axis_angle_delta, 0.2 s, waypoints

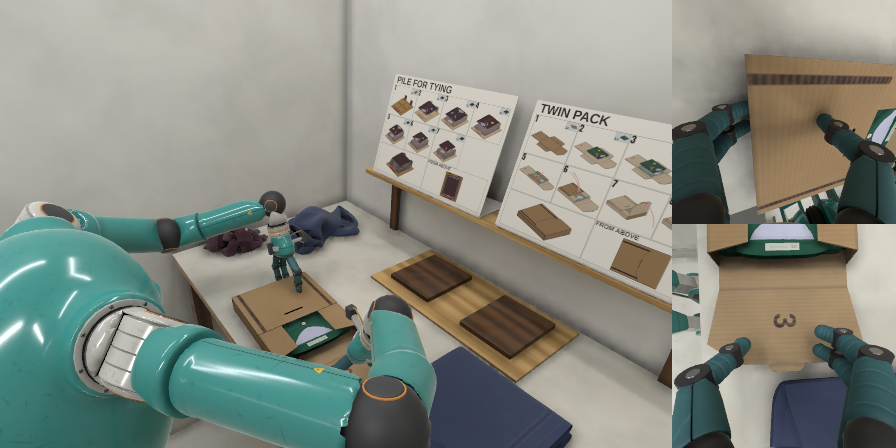R 418 -273 77, 12 45 -88, 98 -20 4, 70, tips 0 -46 145, 12 41 146, -12 40 145. L 553 85 35, -5 -31 -95, -20 -93 31, 72, tips 0 45 145, 12 -43 145, -12 -44 145. Base. Camera -79 -715 757, 63 62 -47, 70 -72 -1

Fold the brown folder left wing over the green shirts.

right position: 0.7 2.9 -0.6; rotation: -0.53 -0.85 0.05 0.2; gripper: 5.5; thumb: 0.0 0.7 -0.1; index: 0.0 -0.3 -0.1; middle: 0.0 -0.3 0.0
left position: 0.0 0.6 1.1; rotation: 0.97 0.11 0.22 0.3; gripper: 7.2; thumb: 0.0 0.1 0.0; index: 0.0 0.1 0.0; middle: 0.0 0.0 0.0
